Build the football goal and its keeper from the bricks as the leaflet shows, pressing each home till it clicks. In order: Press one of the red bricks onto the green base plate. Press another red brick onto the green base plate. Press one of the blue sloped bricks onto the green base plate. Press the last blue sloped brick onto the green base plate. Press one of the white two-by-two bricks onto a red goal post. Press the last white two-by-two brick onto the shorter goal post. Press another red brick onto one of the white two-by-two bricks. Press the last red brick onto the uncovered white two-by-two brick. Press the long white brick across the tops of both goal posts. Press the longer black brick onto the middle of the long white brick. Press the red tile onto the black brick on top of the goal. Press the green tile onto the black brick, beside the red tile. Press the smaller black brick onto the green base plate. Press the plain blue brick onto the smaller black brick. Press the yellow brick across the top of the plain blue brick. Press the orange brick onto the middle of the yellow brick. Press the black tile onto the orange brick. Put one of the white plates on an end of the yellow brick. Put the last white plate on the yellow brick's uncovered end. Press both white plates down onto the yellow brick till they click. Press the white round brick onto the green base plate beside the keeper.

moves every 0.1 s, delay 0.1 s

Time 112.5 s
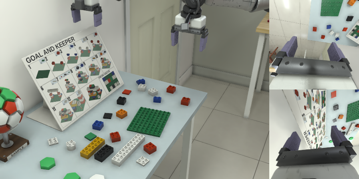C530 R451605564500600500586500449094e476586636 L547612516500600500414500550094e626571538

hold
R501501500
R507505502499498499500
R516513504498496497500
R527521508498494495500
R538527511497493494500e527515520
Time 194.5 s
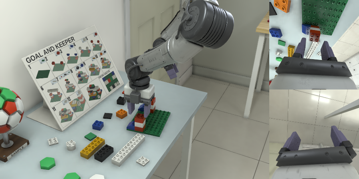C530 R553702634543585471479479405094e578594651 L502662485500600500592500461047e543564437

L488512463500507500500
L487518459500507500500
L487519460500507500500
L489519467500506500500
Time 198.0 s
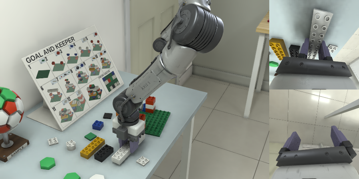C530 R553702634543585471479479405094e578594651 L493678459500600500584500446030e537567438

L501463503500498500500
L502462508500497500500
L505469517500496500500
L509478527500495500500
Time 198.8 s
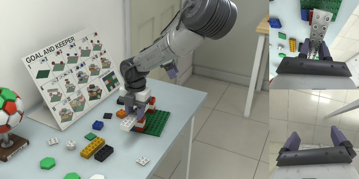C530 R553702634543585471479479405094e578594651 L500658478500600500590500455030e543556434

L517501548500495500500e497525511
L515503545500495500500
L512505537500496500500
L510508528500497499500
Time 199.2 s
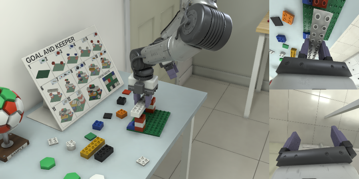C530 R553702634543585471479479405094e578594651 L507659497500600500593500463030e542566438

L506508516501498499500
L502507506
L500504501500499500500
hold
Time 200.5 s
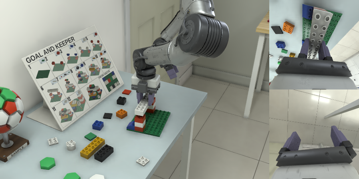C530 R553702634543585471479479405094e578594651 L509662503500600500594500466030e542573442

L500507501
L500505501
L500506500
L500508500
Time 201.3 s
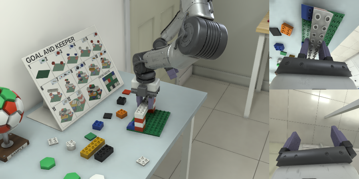C530 R553702634543585471479479405094e578594651 L509666503500600500594500465031e542576444

hold
hold
L500504500
L500501500500500499511
L500500500
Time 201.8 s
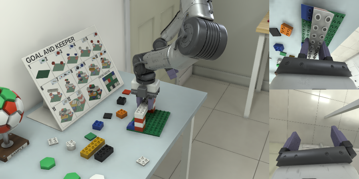C530 R553702634543585471479479405094e578595651 L509667503500600500594500466031e542576444

hold
L501500500500500500500
hold
hold
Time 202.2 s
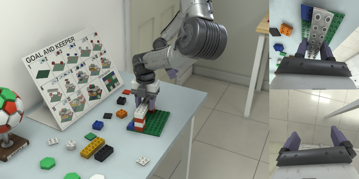C530 R553702634543585471479479405094e578594651 L509667503501600500594499465042e542576444

hold
L500496500
L500491500500500500538
L498485498500498500500
L496481495500496500500
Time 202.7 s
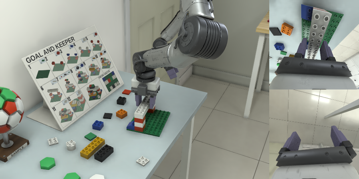C530 R553702634543585471479479405094e578594651 L509664503501600500594499466042e542575443

L493482491500493500500
L489486486500490500500
L485492481500486500500
L483498476500482500500
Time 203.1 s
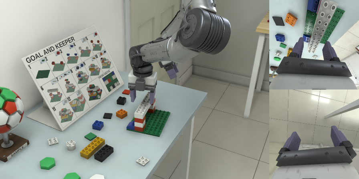C530 R553702634543585471479479405094e578594651 L505657499501600500597499477063e542569440

L482501474500481500500
L482501474500481500500
L481501475500481500500
L481501475500480500500
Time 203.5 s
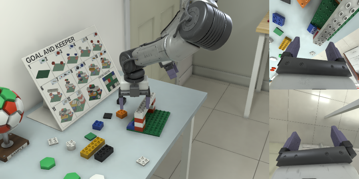C530 R553702634543585471479479405094e578594651 L497657488501600501600499505080e542565438

L481501475500480501500
L482501475499481501500
L482501475499481500500
L481501475500481500500
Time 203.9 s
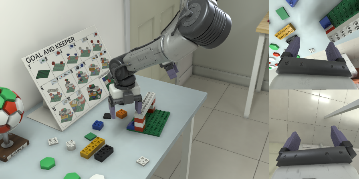C530 R553702634543585471479479405094e578594651 L489658477500600500594500534080e541563437

L481501475500481500500
L482501475500481500500
L482501475500481500500
L482501475500481500500
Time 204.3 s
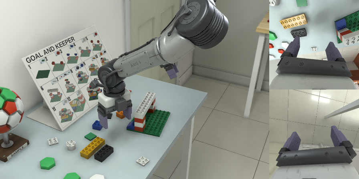C530 R553702634543585471479479405094e578594651 L481658467500600501581499559080e539563437

L482502476499482500500
L484506478499483500500
L487515483500487500500
L491522488500491500500
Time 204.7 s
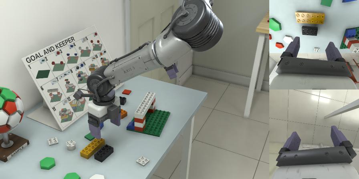C530 R553702634543585471479479405094e578594651 L474660457500600500563500578080e537565437

L495527493500495501500
L498528497
L500523499
L500515500499500500500
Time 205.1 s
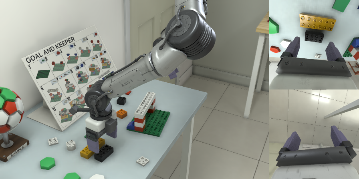C530 R553702634543585471479479405094e578594651 L472671454500600501558500582080e534572441

L500507500
hold
hold
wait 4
L501509499
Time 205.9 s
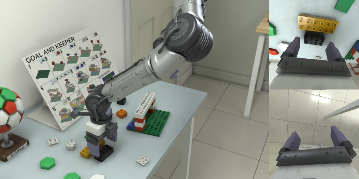C530 R553702634543585471479479405094e578594651 L472674454500600500558500582080e533575443

L501518499
L501519501
L500513501
L500506499
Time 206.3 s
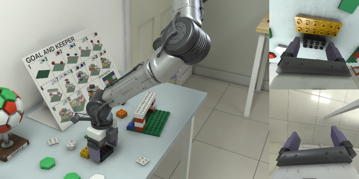C530 R553702634543585471479479405094e578594651 L472680454500600500558500582080e532578445

L500502499
hold
L500500500500500500460
L500500500500500500460
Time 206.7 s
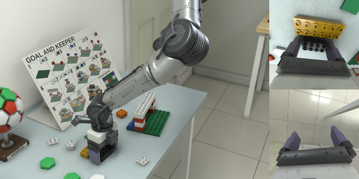C530 R553702634543585471479479405094e578594651 L472681454500600500558500582080e532579446

L500500500500500500460
L500500500500500500460
L500500500500500500460
L500500500500500500490
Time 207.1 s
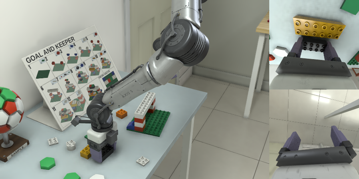C530 R553702634543585471479479405094e578594651 L472681454500600500558500582063e532579446

L500500500500500500490
L500500500500500500490
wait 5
L500495500
L500488500
L500478499500499500500
L500469500
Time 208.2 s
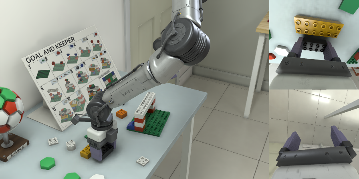C530 R553702634543585471479479405094e578594651 L472679454500600500558501582062e532578445

L502463503500498499500
L505462507501497499500
L511468515501496500500
L518476524500495500500
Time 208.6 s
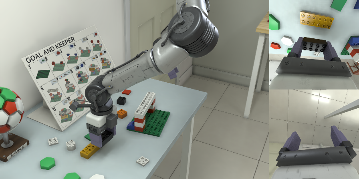C530 R553702634543585471479479405094e578594651 L473664455500600500555500584062e536569439

L525485534500495500500
L530492541500495500500
L532496545501495500500e509498500
L532496545501494500500
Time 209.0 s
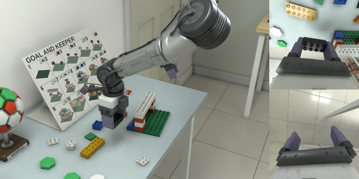C530 R553702634543585471479479405094e578594651 L483657468500600499549501587062e542563437

L532496544500494500500
L532497545500495499500
L531498544500495499500
L529499541500495500500
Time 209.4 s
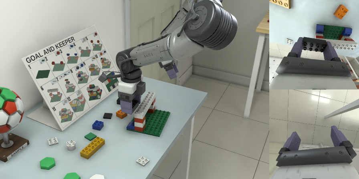C530 R553702634543585471479479405094e578594651 L497655487500600500541500591062e546566438

L524502533500496500500
L518505524501497500500
L510507514500498500500
L504506506500499500500
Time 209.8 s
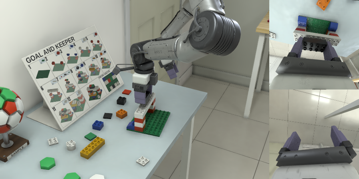C530 R553702634543585471479479405094e578594651 L507656502500600500536500593062e550572442

L501504501
hold
L500500500
hold
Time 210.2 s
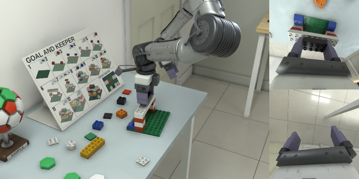C530 R553702634543585471479479405094e578594651 L509658503500600500535500594062e550574444

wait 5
L500503500
L500505500
L500505500
L500504500
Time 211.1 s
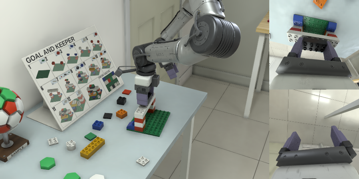C530 R553702634543585471479479405094e578594651 L509659503500600500535500594062e550575444

L500505500
L500507500
L500511500
L500515500
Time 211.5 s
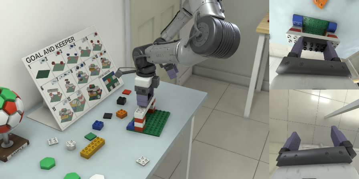C530 R553702634543585471479479405094e578594651 L509660503500600500535500594062e550576445

L500513500
L500511500499500499500
hold
hold
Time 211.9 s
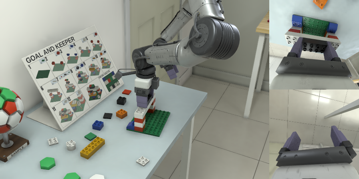C530 R553702634543585471479479405094e578594651 L508661503500600500535500594063e550576445

L501505500
L501501500500500500510
L500500500500500500505
hold
L500500500
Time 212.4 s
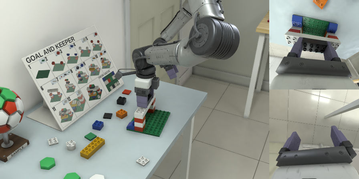C530 R553702634543585471479479405094e578594651 L509661503500600500535500594063e550576445

hold
hold
hold
L500496500
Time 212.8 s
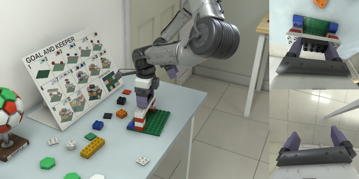C530 R553702634543585471479479405094e578594651 L509661503500600500535500594068e550576445

L500490500
L499483501
L498479504500500500480
L496481512
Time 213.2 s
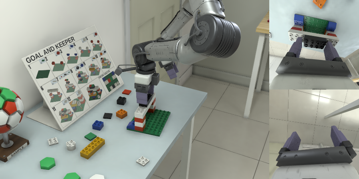C530 R553702634543585471479479405094e578594651 L508656504500600500535500594068e550574444

L493488522500501500500
L489500532
L486509539
L485514543
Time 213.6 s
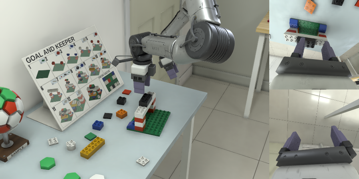C530 R553702634543585471479479405094e578594651 L505653514500600500536500593048e548580447

L484515544500501500500
L484515544e481536537
L484515544e480533537
L484515544
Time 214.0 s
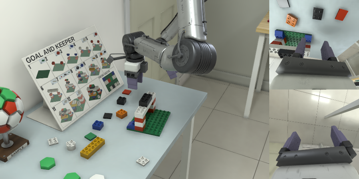C530 R553702634543585471479479405094e578594651 L498659533500600500536500593048e542597463

L485516543500501500500
L486517540
L488518535
L491519526
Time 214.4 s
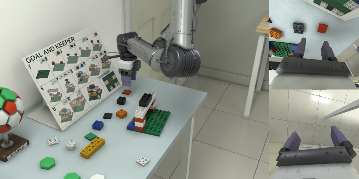C530 R553702634543585471479479405094e578594651 L492666551500600500537500593048e535609479

L494518517
L497515508
L499511502
hold
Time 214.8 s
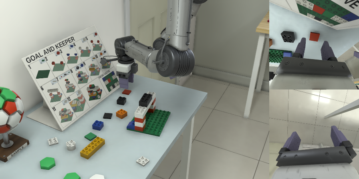C530 R553702634543585471479479405094e578594651 L490673557500600500537500593048e532613488

L500501500
hold
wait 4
L500511500500501500500
L500521500
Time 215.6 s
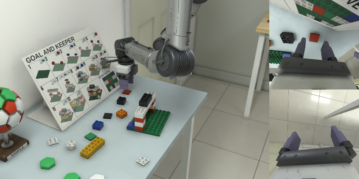C530 R553702634543585471479479405094e578594651 L490674557500600500537500593048e532613489

L500522500
L500516500
L500508500
hold
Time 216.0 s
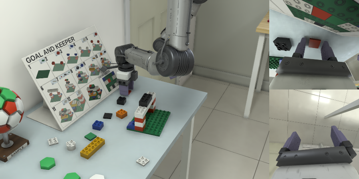C530 R553702634543585471479479405094e578594651 L490682557500600500538500592048e532614491

L500500501
L500500501500500500460
L500500500500500500460
L500500500500500500460
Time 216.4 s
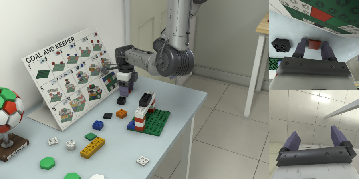C530 R553702634543585471479479405094e578594651 L490683557500600500538500592048e532614491

hold
L500500500500500500460
L500500500500500500465
hold
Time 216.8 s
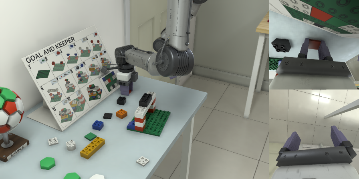C530 R553702634543585471479479405094e578594651 L490683557500600500538500592031e532614491

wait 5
L500497500500501500500
L500492499500502500500
L502487495500505500500
L503484490500509500500e496492482
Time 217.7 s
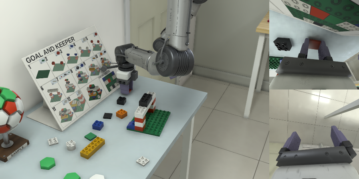C530 R553702634543585471479479405094e578594651 L490681557500600500540500592031e532614490

L505482484500514500500
L506482479500517500500
L508483475500518500500
L508484473500518500500
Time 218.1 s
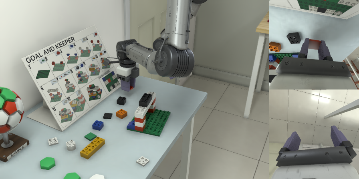C530 R553702634543585471479479405094e578594651 L492673550500600500559500581031e530609481

L508484473500519500500
L508484473500519500500
L509484473500519499500
L508485473500518499500
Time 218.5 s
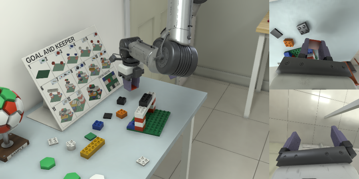C530 R553702634543585471479479405094e578594651 L496666538500600500579500562031e530601468

L508485474500518500500
L508485473500519500500
L509485473500519500500
L508484473500518500500
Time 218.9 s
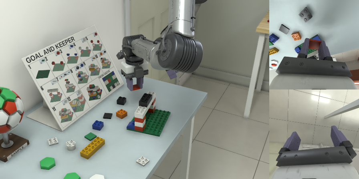C530 R553702634543585471479479405094e578594651 L499659527500600500593500538031e530591456

L509484473500518500500
L508484473500519500500
L508485473500519500500
L508485473500518500500
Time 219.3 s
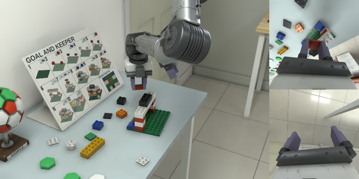C530 R553702634543585471479479405094e578594651 L503652515500600500599500511031e532579446

L508485474500518500500
L509486475500519500500
L507494478499518500500
L505502482499516500500
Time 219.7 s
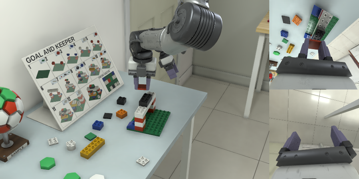C530 R553702634543585471479479405094e578594651 L506646504500600500599500483031e536566438

L503512489500513500500
L502517494500509500500
L501516498500505500500
L501512499500502500500
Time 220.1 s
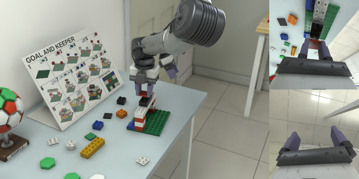C530 R553702634543585471479479405094e578594651 L507652500500600500594500467031e537563436

L500506499500501500500
L500502500
hold
hold
hold
